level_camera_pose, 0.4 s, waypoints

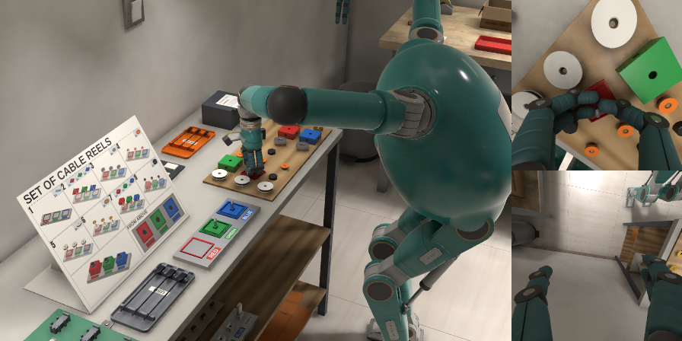R 309 784 2312, 0 100 0, -25 0 -97, 126, tips 0 -75 146, 12 74 147, -12 74 147. L -12 1039 1676, 0 100 0, -34 0 94, 1, tips 0 11 129, 12 -6 130, -12 -9 130. Base. Camera 1058, 0 53 85, 100 0 0
R577696828500600500475500403126t500500500i500500500m500500500 L497760669500600500466500594001t500500500i500500500m500500500 B500500500

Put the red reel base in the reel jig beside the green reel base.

L496753666500600500466500594000t500497499m500503499
